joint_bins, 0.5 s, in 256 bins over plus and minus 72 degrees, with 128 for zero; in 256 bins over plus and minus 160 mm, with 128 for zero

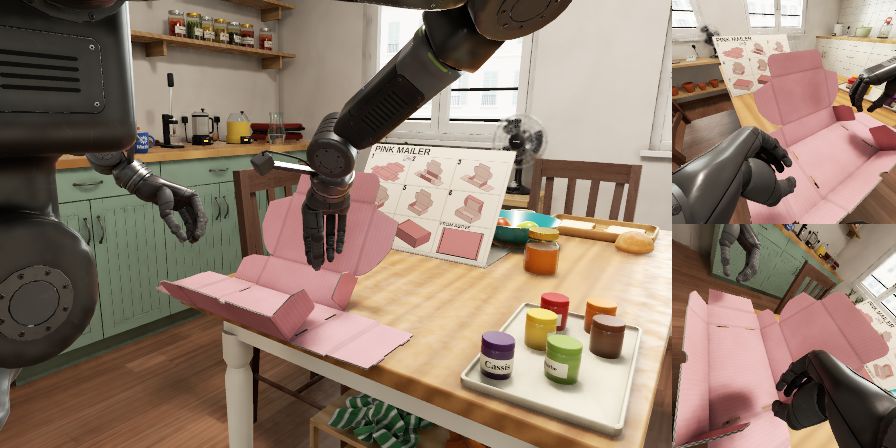R joints 93 34 -127 111 36 -30 66, 416 -63 115, 0 0 -100, 69 73 0, 12, tips 15 33 124, 21 60 125, 4 60 125, -13 61 121, -27 63 109. L joints 53 74 -89 112 89 -14 22, 378 222 120, -13 -56 -82, -97 23 0, 12, tips 15 -33 124, 21 -60 125, 4 -60 125, -12 -61 122, -28 -63 109. Torso joints 352. Base. Camera -186 -553 353, 78 58 -22, 60 -80 1

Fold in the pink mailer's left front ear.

118 116 136 121 125 119 134 141 128 110 128 128 146 128 128 145 128 129 142 129 128 146 128 121 131 129 128 144 133 110 32 128 128 128 128 128 128 128 128 128 128 128 128 128 128 128 128 128 128 128
